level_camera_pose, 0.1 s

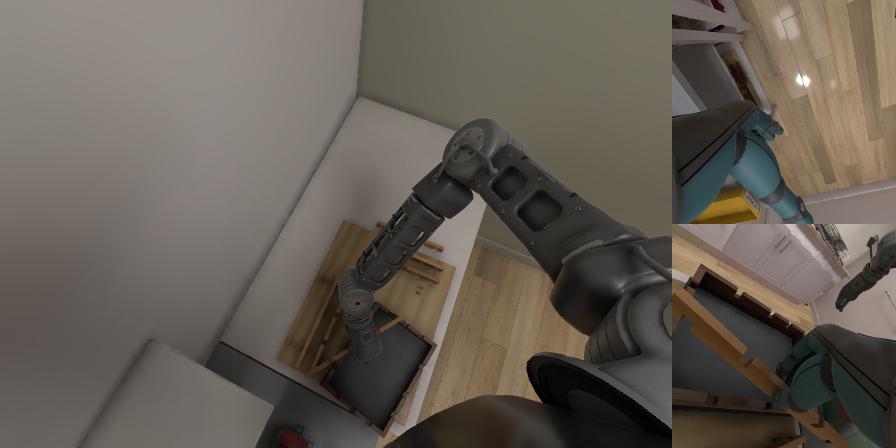R 57 850 -1, -24 96 -11, 49 2 -87, 6, tips 15 37 125, 24 58 125, 6 58 125, -10 43 57. L 178 812 -538, -24 32 -92, 7 -94 -34, 96, tips 15 12 123, 21 -106 124, 4 -106 125, -13 -107 122. Base. Head -35 69. Camera 969, 0 93 37, 100 0 0
R514713250476596489549502413006t500500500i500500500m500500500r500500500 L545703115476532408507406466096t500500500i500500500m500500500r500500500 B500500500 E500500

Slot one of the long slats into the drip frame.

R517713248478597486563503422000t501509498i499495498m500496498 L545703116 E501500
